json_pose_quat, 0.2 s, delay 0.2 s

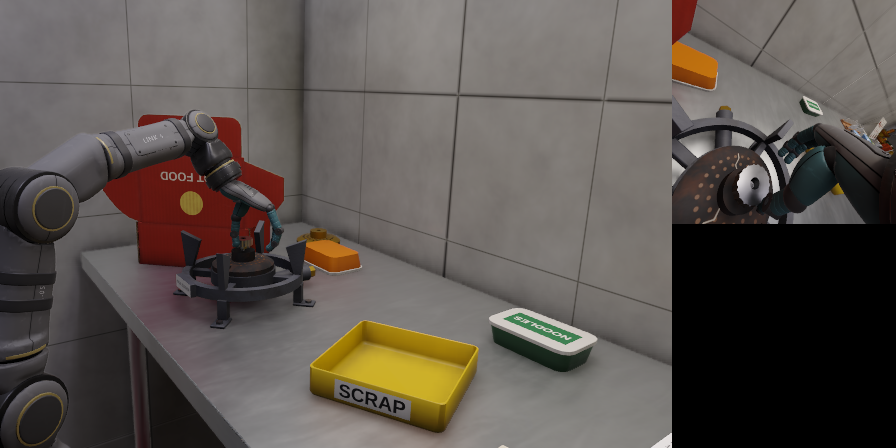R 451 -128 117, 0 0 -100, 20 -98 0, 50, tips 10 4 104, 18 67 105, 4 66 105. Base. Camera -363 -611 386, 90 37 -24, 38 -92 3
{"arm": {"position": [0.451, -0.128, 0.117], "rotation": [0.002, -0.995, -0.101, 0.000], "gripper": 0.050, "thumb": [0.010, 0.004, 0.104], "index": [0.018, 0.067, 0.105], "middle": [0.004, 0.066, 0.105]}, "base": [0.000, 0.000, 0.000]}

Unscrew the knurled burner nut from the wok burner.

{"arm": {"position": [0.480, -0.125, 0.116], "rotation": [0.001, -1.000, 0.001, 0.001], "gripper": 0.040, "thumb": [0.013, 0.014, 0.104], "index": [0.017, 0.067, 0.105]}}
